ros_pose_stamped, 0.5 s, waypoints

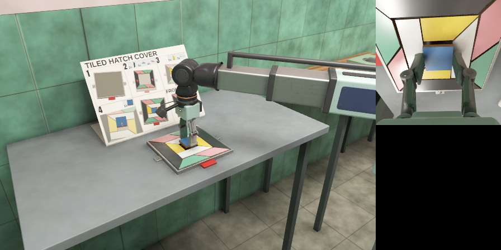R 468 -566 880, 0 0 -100, -2 -100 0, 45. Base. Camera 930 160 1384, -47 -75 -47, -84 55 -3
pose: {position: {x: 0.4681, y: -0.5664, z: 0.8796}, orientation: {x: 1.000, y: -0.011, z: -0.002, w: 0.002}}
gripper: {position: 0.0450}
base: {forward: 0.0000, left: 0.0000, turn_left: 0.000}

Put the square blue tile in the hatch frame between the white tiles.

pose: {position: {x: 0.4679, y: -0.5663, z: 0.8706}, orientation: {x: 1.000, y: -0.003, z: 0.002, w: -0.002}}
gripper: {position: 0.0413}
